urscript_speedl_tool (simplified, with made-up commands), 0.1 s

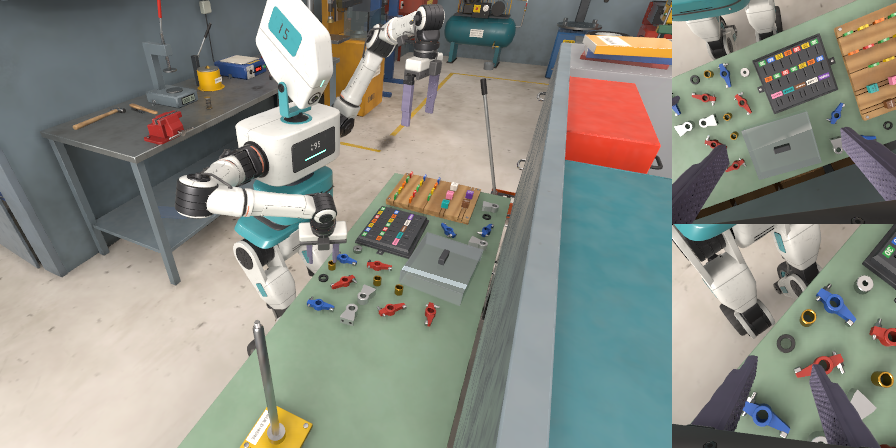R -42 784 924, -3 94 35, 100 0 9, 60. L 243 417 1146, 0 100 0, 64 0 77, 128. Base. Camera 917, 0 58 82, 100 0 0

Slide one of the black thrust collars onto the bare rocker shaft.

right: speedl(in_tool([0.000, 0.004, 0.166, -0.01, 0.67, -0.01]), a=5)
right: rq_move(135)
left: speedl(in_tool([0.000, 0.000, 0.000, 0.00, 0.00, 0.00]), a=5)
left: rq_move(0)
set_base([0.000, 0.000, 0.00])
